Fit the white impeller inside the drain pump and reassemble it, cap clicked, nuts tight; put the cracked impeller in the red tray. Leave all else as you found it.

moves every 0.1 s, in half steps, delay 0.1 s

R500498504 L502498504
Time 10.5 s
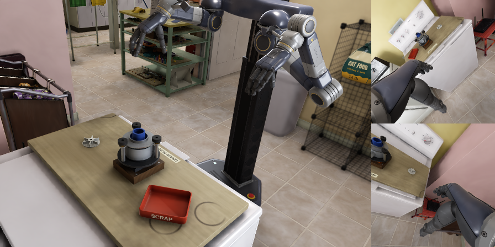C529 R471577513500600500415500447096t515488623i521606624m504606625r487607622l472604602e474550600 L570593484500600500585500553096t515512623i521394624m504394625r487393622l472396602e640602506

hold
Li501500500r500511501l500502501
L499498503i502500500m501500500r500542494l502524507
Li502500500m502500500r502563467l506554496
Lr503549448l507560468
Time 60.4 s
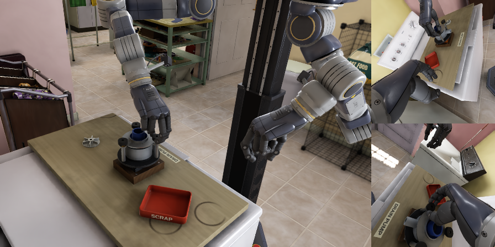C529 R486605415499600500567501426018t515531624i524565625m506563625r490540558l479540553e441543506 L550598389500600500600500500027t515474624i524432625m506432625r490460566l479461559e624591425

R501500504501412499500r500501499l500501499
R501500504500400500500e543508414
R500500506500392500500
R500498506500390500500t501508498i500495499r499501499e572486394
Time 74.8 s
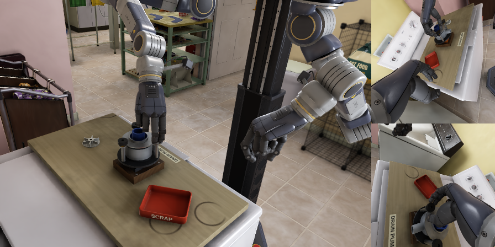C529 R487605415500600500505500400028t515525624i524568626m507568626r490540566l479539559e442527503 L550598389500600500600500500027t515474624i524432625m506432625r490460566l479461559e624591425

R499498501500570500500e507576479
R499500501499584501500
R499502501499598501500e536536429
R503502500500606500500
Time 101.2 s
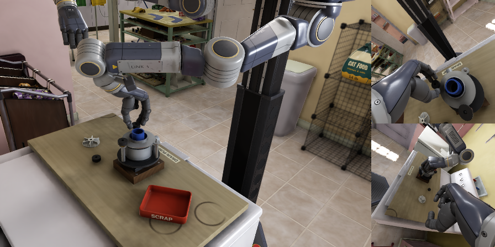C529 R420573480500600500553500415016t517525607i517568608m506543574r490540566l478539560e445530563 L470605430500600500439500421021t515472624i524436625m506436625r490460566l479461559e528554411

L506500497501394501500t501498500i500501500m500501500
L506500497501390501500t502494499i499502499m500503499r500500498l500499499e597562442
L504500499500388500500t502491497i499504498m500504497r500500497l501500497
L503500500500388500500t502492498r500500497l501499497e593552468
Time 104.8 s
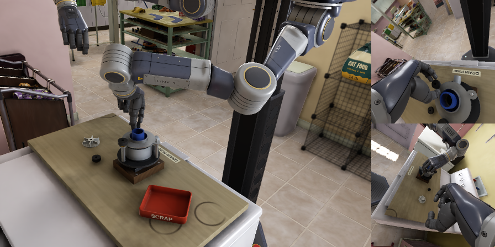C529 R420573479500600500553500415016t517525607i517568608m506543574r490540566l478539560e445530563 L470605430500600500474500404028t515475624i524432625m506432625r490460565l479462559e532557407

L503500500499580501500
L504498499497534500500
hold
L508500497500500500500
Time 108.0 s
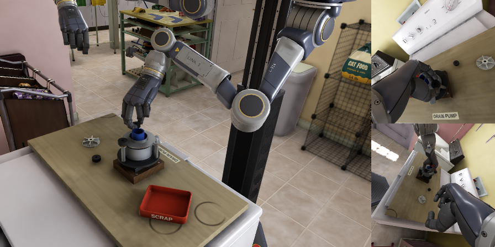C529 R421573479500600500553500415016t517525607i517568608m506543574r490540566l478539560e445530563 L470605430500600500550500586018t514470624i524436625m506437625r490458556l478458551e545581413

L501498499500512500500t501497500i500501500m500501500r500499500
L501498499500550500500t500501500i500499500m500499500r500501500
L503498500500588500500t500501500i500498500m500498500r500501500
L504496499501606501500t500502500i500496500m500496500e575500450
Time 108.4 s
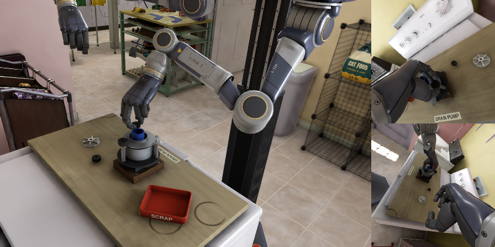C529 R420573479500600500553500415016t517525607i517568608m506543574r490540566l478539560e445530563 L470605430501600500571499570021t515472625i524436625m506436625r490458556l478458551e553583408

L504496499501608501500t499502500i500497500
L503494500500606503500
L501494501501606501500r500500502l500501501
L503496500501604501500t500501500r500501504l501503503
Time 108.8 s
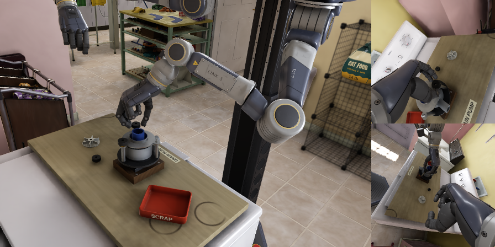C529 R421573479500600500553500415016t517525607i517568608m506543574r490540566l478539560e445530563 L470604430501600499600499497026t514474625i524433625m506433625r490458556l478458551e564580399

L503496500501600501500t501501500m500499500l501502505
L501498499501600501500i500499500r500501506
L503498500501602501500l500500502
L503500500500606500500r500500504l500499503
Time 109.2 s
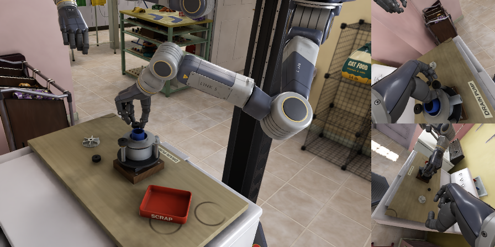C529 R420573479500600500553500415016t517525607i517568608m506543574r490540566l478539560e445530563 L470604430500600499569500428028t515474625i524432625m506432625r490460562l479461556e557572397

L503500500500608500500r500500502e414442516
L501500501501610501500r500500502l500500502
L503502500501610501500
L504502501500608500500
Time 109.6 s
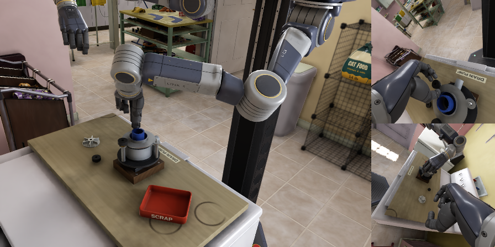C529 R420573479500600500553500415016t517525607i517568608m506543574r490540566l478539560e445530563 L470605430500600500494500400028t515474625i524432625m506432625r490460566l478460558e537560403

L504502501500608500500l501500501
L503500500500580500500
L504498499499534501500
L507500496499508501500
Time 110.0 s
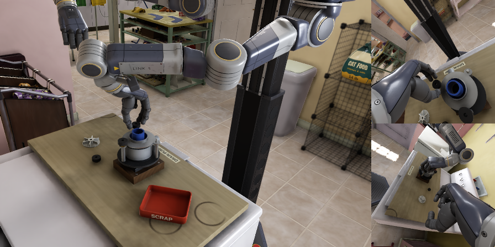C529 R420573480500600500553500415016t517525607i517568608m506543574r490540566l478539560e445530563 L469605431500600501434501425028t515474625i524432625m506432625r490460566l479461559e524552415

hold
Lt500498500
L504500501499498499500t500494500i500504500m500504500
L503500503499496499500
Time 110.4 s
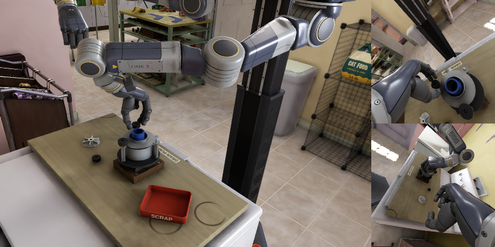C529 R421573479500600500553500415016t517525607i517568608m506543574r490540566l478539560e445530563 L470605430500600501433501426027t515473625i524432625m506432625r490460566l479461559e524552416

L504500501499468501500t500495500i500504500m500504500e521508470
L506500500499426501500t500500499i500504500m500504500
L507500499500398500500t500498499i499500500m500499500
L507500499501390501500t501493498i499501499m500501499r500500499l500500499
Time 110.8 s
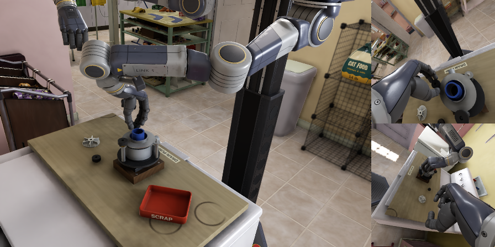C529 R420573480500600500553500415016t517525607i517568608m506543574r490540566l478539560e445530563 L470605430500600499465499406020t514471625i524436626m506437625r490460566l479461559e535558405

L506500497501390501500t502488497i499503499m500503499r500500497l500500497e599560449
L506498500501390501500t503488498i500504499m500504499
L504498501500392500500t503490498i500505499r500500497l501500497
L504500501500394500500m500505498r500500497
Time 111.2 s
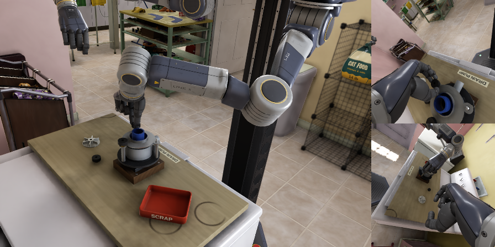C529 R420573479500600500553500415016t517525607i517568608m506543574r490540566l478539560e445530563 L470605430500600500546500411018t514468624i524435625m506435625r490460563l479461557e556571396

L504500501499396501500i499505499r500500497l501499498e557548508
L504500501499396501500t503491497r500500497l500500498e537550522
L504500501499396501500
L503500500499396501500r500499497l500500498
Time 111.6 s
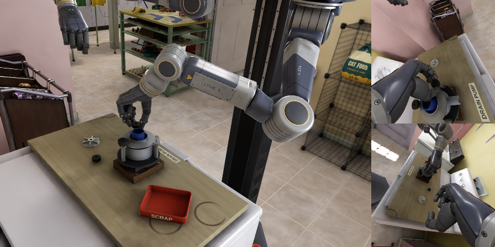C529 R420573479500600500553500415016t517525607i517568608m506543574r490540566l478539560e445530563 L471605430500600500596500471018t514469624i524435625m506436625r490460560l479460554e565581400

L501500501500396500500
L503500500499392499500
L501500499497390500500t503490498r499499499l500499499e431498538
L501500499497390500500e420484539
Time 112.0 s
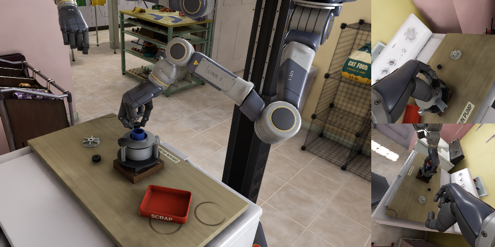C529 R420573479500600500553500415016t517525607i517568608m506543574r490540566l478539560e445530563 L471605430500600501587499549018t515469624i524435625m507436625r490459557l479460552e555584408

L503500497497408500500
L503500497497450500500r500499499l500499499
L503500497499484499500
hold
